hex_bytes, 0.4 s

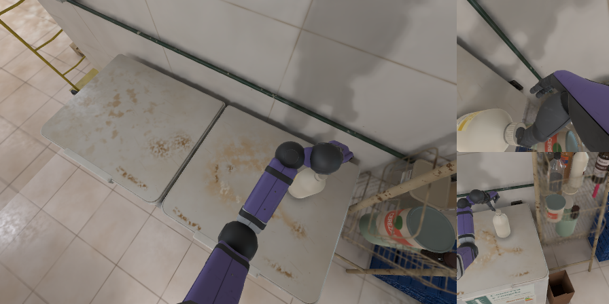R 345 614 201, 24 95 -19, 67 -2 74, 70, tips 15 5 122, 24 90 123, 6 90 123, -9 31 78, -18 32 70. Base. Camera 1810, 0 93 36, 100 0 0

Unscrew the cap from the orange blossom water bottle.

74E6C38398095957AE3ED800800800800800800800800800800800800800800800800800800
